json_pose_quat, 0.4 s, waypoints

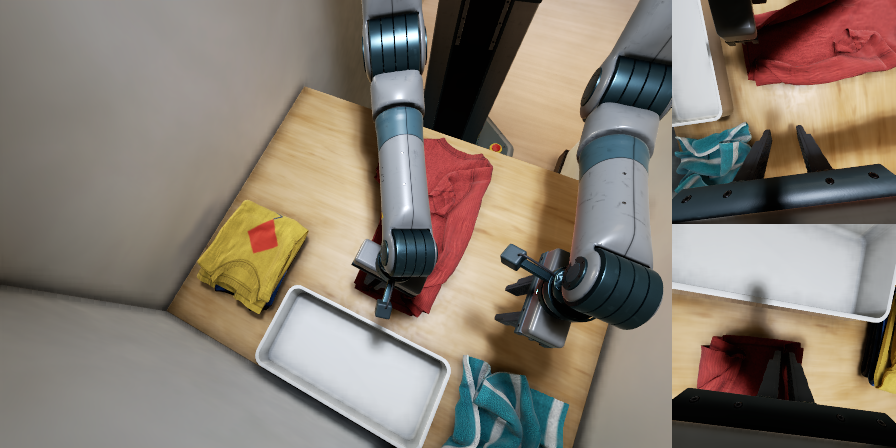R 665 -79 28, 7 -22 -97, -17 -96 20, 12. L 651 171 132, -1 -9 -100, -99 15 0, 46. Camera 789 -23 812, -27 -21 -94, -31 94 -12
{"right": {"position": [0.665, -0.079, 0.028], "rotation": [0.106, 0.990, -0.081, 0.042], "gripper": 0.012}, "left": {"position": [0.651, 0.171, 0.132], "rotation": [0.032, 0.651, -0.758, 0.028], "gripper": 0.046}}

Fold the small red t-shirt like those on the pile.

{"right": {"position": [0.664, -0.077, 0.026], "rotation": [0.107, 0.990, -0.081, 0.042], "gripper": 0.017}, "left": {"position": [0.650, 0.171, 0.133], "rotation": [0.032, 0.652, -0.757, 0.028]}}
